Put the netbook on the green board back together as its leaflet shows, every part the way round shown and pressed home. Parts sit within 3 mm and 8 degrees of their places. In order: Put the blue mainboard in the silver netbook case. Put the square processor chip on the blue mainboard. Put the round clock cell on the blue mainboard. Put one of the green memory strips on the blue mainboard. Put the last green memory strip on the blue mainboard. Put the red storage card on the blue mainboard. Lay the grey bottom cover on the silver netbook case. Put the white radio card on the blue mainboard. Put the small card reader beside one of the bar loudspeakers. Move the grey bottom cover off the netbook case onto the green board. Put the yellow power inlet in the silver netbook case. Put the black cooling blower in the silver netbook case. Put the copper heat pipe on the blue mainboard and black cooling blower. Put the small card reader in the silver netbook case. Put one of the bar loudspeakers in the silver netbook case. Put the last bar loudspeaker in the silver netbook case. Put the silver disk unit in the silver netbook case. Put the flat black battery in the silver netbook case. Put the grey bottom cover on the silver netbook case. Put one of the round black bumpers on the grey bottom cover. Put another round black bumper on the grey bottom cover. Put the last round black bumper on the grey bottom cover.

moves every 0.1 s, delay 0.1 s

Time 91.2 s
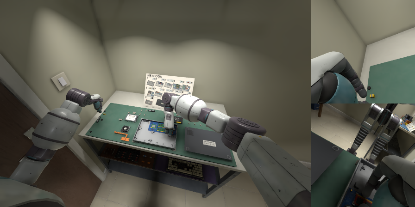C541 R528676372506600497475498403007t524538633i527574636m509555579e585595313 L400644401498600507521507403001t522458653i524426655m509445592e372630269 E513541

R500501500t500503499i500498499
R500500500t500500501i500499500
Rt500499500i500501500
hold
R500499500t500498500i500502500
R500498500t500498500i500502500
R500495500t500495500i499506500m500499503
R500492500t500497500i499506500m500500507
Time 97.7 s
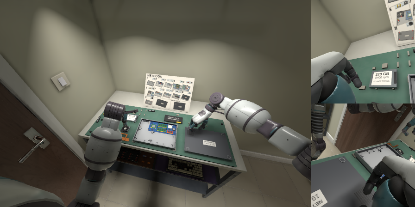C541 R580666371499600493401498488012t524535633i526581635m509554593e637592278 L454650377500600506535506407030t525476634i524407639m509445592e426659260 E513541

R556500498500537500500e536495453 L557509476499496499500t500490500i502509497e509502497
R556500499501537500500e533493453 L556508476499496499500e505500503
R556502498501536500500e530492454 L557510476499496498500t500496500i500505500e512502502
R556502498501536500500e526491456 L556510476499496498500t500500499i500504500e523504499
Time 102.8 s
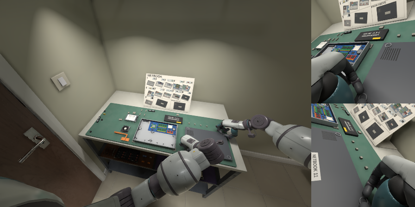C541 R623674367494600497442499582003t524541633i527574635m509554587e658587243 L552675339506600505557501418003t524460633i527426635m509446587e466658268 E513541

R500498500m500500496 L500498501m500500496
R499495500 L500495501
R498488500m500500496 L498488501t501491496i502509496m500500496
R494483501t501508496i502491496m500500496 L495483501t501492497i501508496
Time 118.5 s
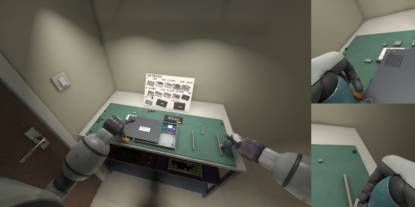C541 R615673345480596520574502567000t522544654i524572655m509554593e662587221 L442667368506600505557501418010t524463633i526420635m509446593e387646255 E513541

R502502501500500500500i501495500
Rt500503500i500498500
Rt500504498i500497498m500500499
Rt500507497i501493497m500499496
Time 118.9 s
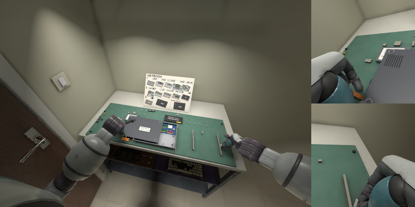C541 R615673345480596520574502567000t522547654i524570655m509554593e662587221 L442667368506600505557501418010t524463633i526420635m509446593e387646255 E513541

Rt500508497
R500501500m500500496
Rm500500496
Rm500500496
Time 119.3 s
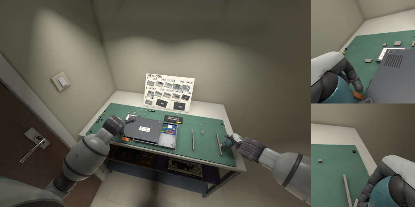C541 R615673345480596520574502567000t522546653i525570655m509554588e662587221 L442667368506600505557501418010t524463633i526421635m509446593e387646255 E513541

Rm500500496
R501500501
R502500502500501500500m500500496
R504500504500503500500
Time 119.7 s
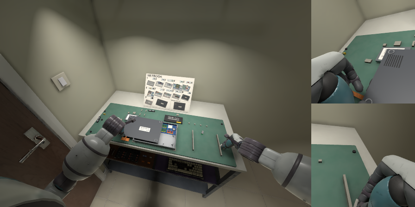C541 R615673346480596520574502567000t521546653i525570655m509554583e662587221 L442667368506600505557501418010t524463633i526420635m509446593e387646255 E513541

R506501506500504500500t501506498i501495498m500501497
R507501509500505500500t501504499i500496499m500501500
R509501511500506500500m500501502
R510501512500507500500t501505499m500500503
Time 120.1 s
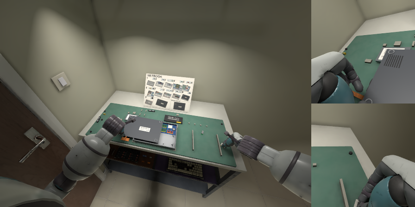C541 R618673349481596521579502562000t521546654i524569655m509555582e661589224 L442667368506600505557501418010t524463633i526421635m509446593e387646255 E513541

R511501513500508499500
R510501513500508499500
R510501513500508500500t501506498i501496498
R509501511500507500500t501507498i501495498m500500499
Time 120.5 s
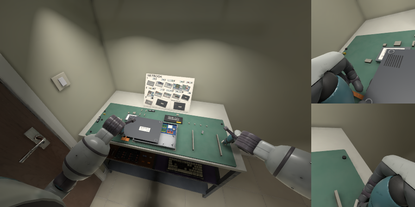C541 R622673354483596523585502553000t521546654i524569655m509555584e659592227 L442667368506600505557501418010t524463633i526421635m509446593e387646255 E513541

R508501510500506499500i501494498m500500498
R507501508500504499500t502509497i501493498m500501497
R505501507500503500500m500501497
R503501504500502500500
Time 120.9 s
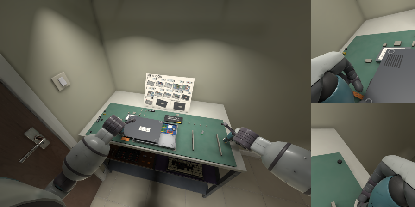C541 R625673357485596523588503547000t521546653i525569655m509556581e658594230 L442667368506600505557501418010t524463633i526421635m509446593e387646255 E513541

Rt501508498m500500498
hold
Ri501494498
Rt501506498i500495498m500500501
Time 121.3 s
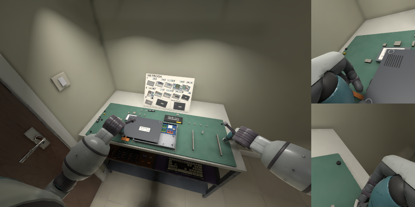C541 R625673358485596524589502546000t521546653i525569655m509556579e658594231 L442667368506600505557501418010t524463633i526421635m509446593e387646255 E513541

Rt501505499i500496499m500500502
R501500500t501503499i500498499m500499503
Rt501499500i500501500m500500505
Rt501497500i500503500m500499510
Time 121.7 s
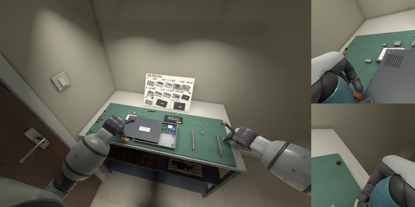C541 R626673357485596524589502546000t521546653i524570655m509555582e658594230 L442667368506600505557501418010t524463633i526420635m509446593e387646255 E513541

Rt501496500i500504500
Rt500497500m500500506
Rm500500504
Rm500500502
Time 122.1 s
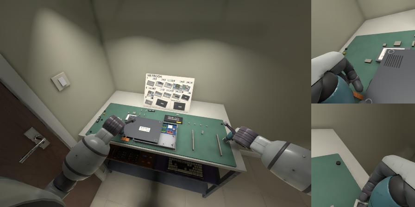C541 R626673358485596524589502546001t521543653i524574655m509554593e658594230 L442667368506600505557501418010t524463633i526421635m509446593e387646255 E513541

hold
R500499500
R500498500
R500494500
R500489500e503493501
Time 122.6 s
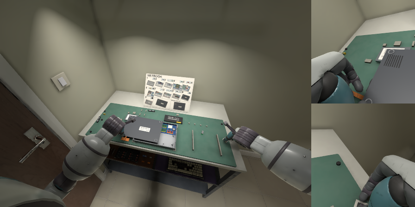C541 R625672358485596524588502547001t521543653i524574655m509554593e658593230 L442667368506600505557501418010t524463633i526420635m509446593e387646255 E513541

R500481500e505490501
R500478500e505490500
R499484501500500500500e503494500
hold
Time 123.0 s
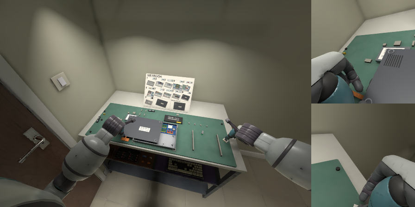C541 R625664357485596524589502546001t521543653i524574655m509554593e660590230 L442666368506600505557501418010t524463633i526420635m509446593e387646254 E513541

R500500500
hold
hold
R500490500
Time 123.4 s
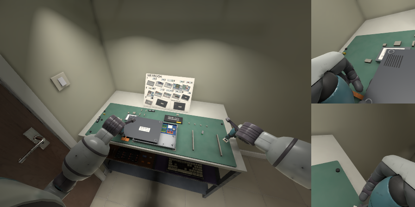C541 R625664357485596524589502546001t521543653i524574655m509554593e660590230 L442666367506600505557501418010t524463633i526421635m509446593e387646254 E513541

R500483500
R500484500
hold
hold
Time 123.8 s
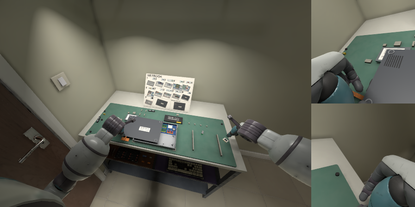C541 R625659357485596524589502546001t521543653i524574655m509554593e661588230 L442666367506600505557501418010t524463633i526421635m509446593e387646255 E513541

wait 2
Rt500498500i499502501
Rt500487503i498516503
Rt499468503i497536502
Rt500455500i498546498
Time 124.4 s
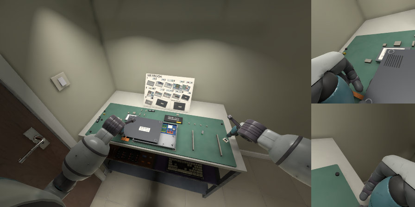C541 R625659357485596524589502546015t521534655i523585657m509554593e660588230 L442666368506600505557501418010t524463633i526420635m509446593e387646254 E513541

Rt501462497i500537495
Rt501474495
Ri500507498
hold
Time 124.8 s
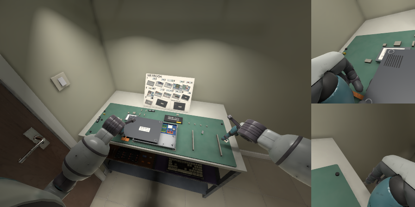C541 R625660357485596524589502546081t522489653i522629653m509554593e660588230 L442666367506600505557501418010t524463633i526420635m509446593e387646254 E513541

hold
R500500501500496500500t500508501i500497501
R501501501499491499500t500512502i500493502
R502501502499486499500t500513501i500490502
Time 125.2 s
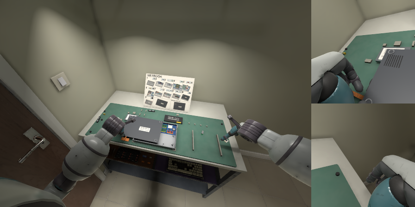C541 R625660357485596523587502549079t522491653i522628653m509554593e661587229 L442666367506600505557501418010t524463633i526421635m509446593e387646254 E513541

R503502502498481498500t500511500i500490501
R503503502498475498500t500511500i500490500
R503504503498470497500t500510500i500490500
R503504503499468497500t500510496i500490499e506482494
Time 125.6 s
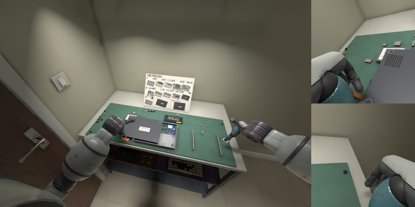C541 R626661358483597515569501573057t522506653i522613655m509554593e663583226 L442666368506600505557501418010t524463633i526421635m509446593e387646254 E513541

R504505504499467497500t501510489i500490495
R504506504499466497500t502510484i501490490
R502509503499466496500t502507487i502491486
R502508503500468496500t501507491i503492486e503488508
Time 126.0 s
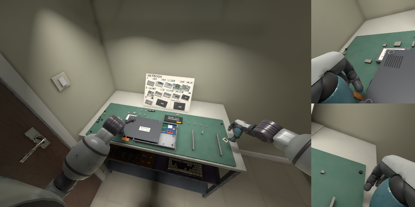C541 R627664359484599504529501596035t524521640i522598647m509554593e664578227 L442667368506600505557501418010t524463633i526421635m509446593e387646255 E513541

R502508502501470497500t500508495i502492491e502488511
R503508503501471498500i501496498
R503507503502472498500t500505498i499498502m500500499
R502508502502474498500t500496500i500497499m499500500
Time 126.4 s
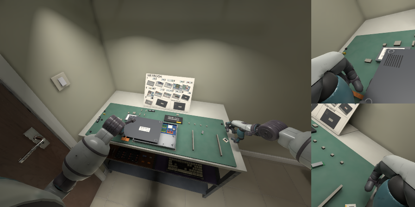C541 R628667360489599499487499599022t524529633i525590637m509554593e665575232 L442666368506600505557501418010t524463633i526420635m509446593e387646255 E513541

R501509502502476498500t500498500i500500498
R501507502501479498500t500502500i500500498m500500501
R501505501501484498500t500504500i500498499
R500504500501490499500t500504499i501493498m501500499
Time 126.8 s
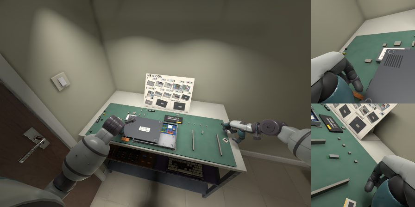C541 R629670361493600498456498590022t524529633i525589635m508554593e663578235 L442666368506600505557501418010t524463633i526420635m509446593e387646255 E513541

R500502500500495500500t500499500i500499500m500501500
Rt500499500i500499500m500501500
Rt501506499i501495499m500500498
Rt500501500i500500501m500499500
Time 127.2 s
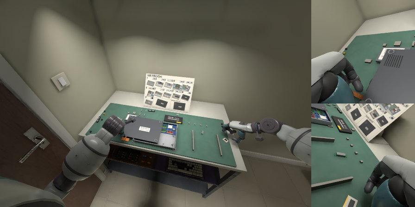C541 R629671361493600498450498587019t524530633i525585635m509555593e662579236 L442666368506600505557501418010t524463633i526420635m509446593e387646255 E513541

Ri500502501
R498502499
R496504498
R494508496
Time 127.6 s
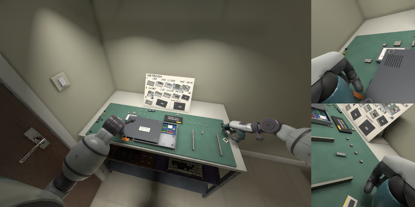C541 R629671360493600498450498587018t524531633i526585635m509554593e662579236 L442666368506600505557501418010t524463633i526420635m509446593e387646255 E513541

R493509495
R492511495500501499500
R493511495
R495511497
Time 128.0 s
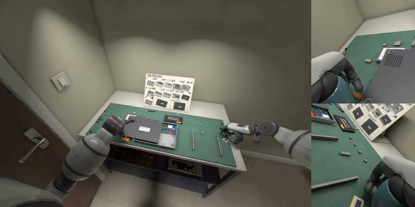C541 R626675359494600498451499587018t524531633i526585635m509554593e662580235 L442666368506600505557501418010t524463633i526420635m509446593e387646255 E513541

R498509499
R499507500
R500505500
R500503500
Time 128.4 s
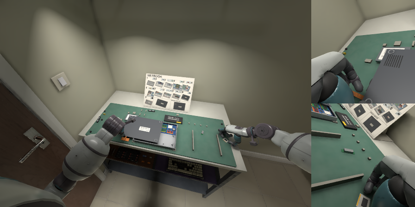C541 R625679358494600498451498587018t524531633i526585635m509554593e662581236 L442666368506600505557501418010t524463633i526420635m509446593e387646255 E513541

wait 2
Rt500501500i499499500
R500502500500500500500t500504500i500496500
hold
Rt500504501i500496501
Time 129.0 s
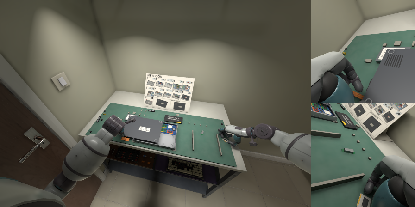C541 R625679358494600499451498587015t524533633i526583635m509554593e662582236 L442667368506600505557501418010t524463633i526420635m509446593e387646255 E513541

Ri500496501
Ri500495500
Rt500503500i501495500
Rt500499499i500499499
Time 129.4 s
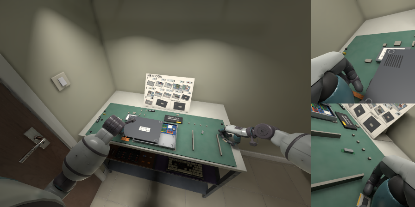C541 R625679359494600499451498587011t524535634i526580636m509554593e662582236 L442667368506600505557501418010t524463633i526420635m509446593e387646255 E513541

R501501499t500501498i500497498m500500498
R501498499t501503498i501496498m500499496
R500490500e503492500
R496481501500499500500t500504499m500500496
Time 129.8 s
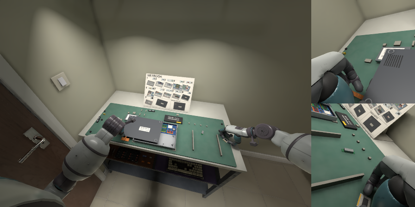C541 R625677358494600498451498587011t525535633i526579635m509553589e662580235 L442666368506600505557501418010t524463633i526420635m509446593e387646254 E513541

R488475504500497500500m500500496 L500500500
R474475507499493500500m500500496
R460478512499490500500m500500496
R450484515499488499500
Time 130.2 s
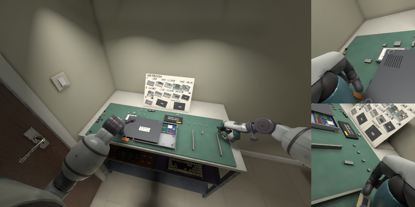C541 R616668361494600498444499583011t524535633i526579635m509553584e662578239 L442666368506600505557501418010t524463633i526420635m509446593e387646255 E513541

R444487517499486499500m500500496e488505534
R442490517499486500500e485505538
R442492517499486500500
R442496516499485499500m500502498
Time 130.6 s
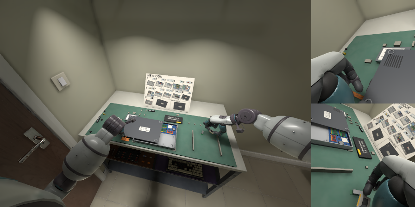C541 R593664368496600496429500571011t524535633i526579635m509553580e656581253 L442666368506600505557501418010t524463633i526420635m509446593e387646255 E513541

R441497517499485499500
R441498517499486499500e474509543
R441499517499486499500e472507543
R442500517500485499500e469507543
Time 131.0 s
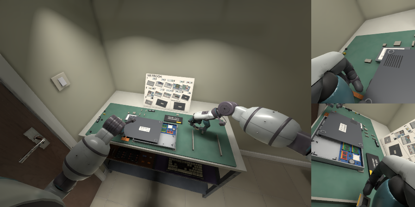C541 R569662375499600494416502555012t524535633i526579635m509555579e646585270 L442666368506600505557501418010t524463633i526420635m509446593e387646255 E513541

R441503516499485500500e465509542
R441504517500486500500e462509542
R442505517500486499500
R446508515500487499500
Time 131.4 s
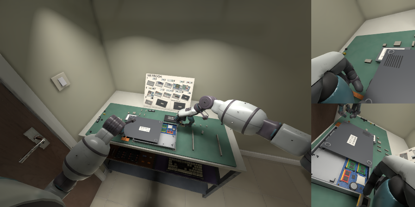C541 R545664382501600493407503536012t524535633i526579635m509555579e631589287 L442666368506600505557501418010t524463633i526420635m509446593e387646255 E513541

R454511513500489499500
R467516509500492499500
R480518505500495499500
R491516502
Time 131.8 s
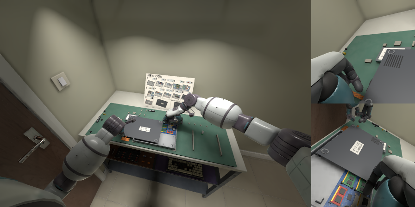C541 R531670386503600492403505524012t524535633i526579635m509555579e618593297 L442667368506600505557501418010t524463633i526420635m509446593e387646255 E513541

R497511500e496503501
R501506500
hold
hold
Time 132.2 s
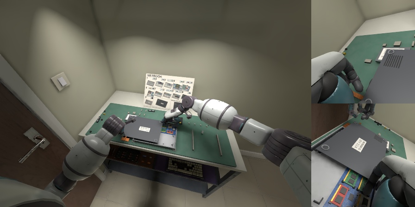C541 R530673386503600493403505524012t524535633i526579635m509555579e616594297 L442666368506600505557501418010t524463633i526420635m509446593e387646255 E513541

hold
R500501500
R500502499500500501500
R499504499499500501500
R499505499499501501500
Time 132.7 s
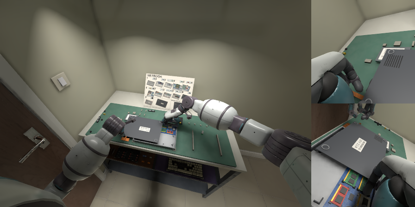C541 R530674386502600492403504524012t524535633i526579635m509555579e616595297 L442667368506600505557501418010t524463633i526420635m509446593e387646255 E513541

R499504500499501500500
R500504500
R500503500
hold
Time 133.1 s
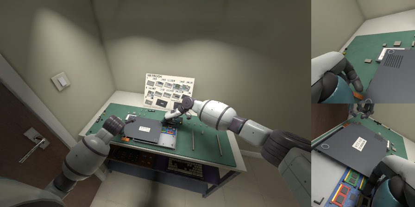C541 R530675386502600492403504525012t524535633i527579635m509555579e615595297 L442666368506600505557501418010t524463633i526420635m509446593e387646255 E513541

hold
R500501500t501502499i500498499
R500500499t500501500i500500501
Rt500499500i500501500
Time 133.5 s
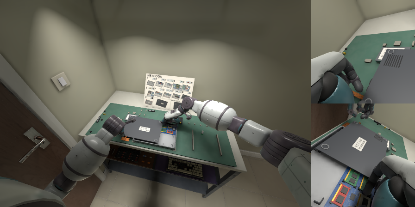C541 R530675386502600491403504525012t524535634i526579635m509555579e616595297 L442667368506600505557501418010t524463633i526420635m509446593e387646255 E513541

R500499500
Rt500498500i500502500
R500498500t500498500i500502500
R500496500t500497500i499505500m500499506
